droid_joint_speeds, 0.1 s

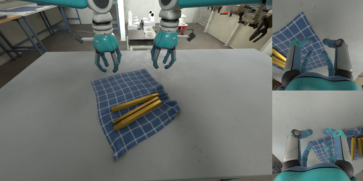R joints 72 7 -61 37 -112 81 80, 562 -54 934, -1 2 -100, -78 63 2, 40, tips 0 -27 123, 27 0 124, 0 27 123, -27 0 124. L joints 67 31 -73 72 -105 80 102, 518 151 932, -1 0 -100, 66 75 0, 41, tips 0 27 123, 26 0 123, 0 -27 123, -27 0 123. Torso joints 572. Base. Head 6 45. Camera 158 8 1168, 70 7 -71, 10 -99 0

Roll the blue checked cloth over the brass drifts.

[0.01, -0.03, 0.01, -0.09, 0.01, -0.02, -0.06, 0.68, 0.000, 0.000, 0.000, 0.000, 0.000, 0.000, 0.000, 0.000, 0.000, 0.000, 0.000, 0.000, -0.11, 0.18, -0.14, 0.99, -0.16, 0.06, 0.15, 0.68, 0.000, 0.000, 0.000, 0.000, 0.000, 0.000, 0.000, 0.000, 0.000, 0.000, 0.000, 0.000, 0.000, 0.000, 0.000, 0.00, 0.00, 0.00]
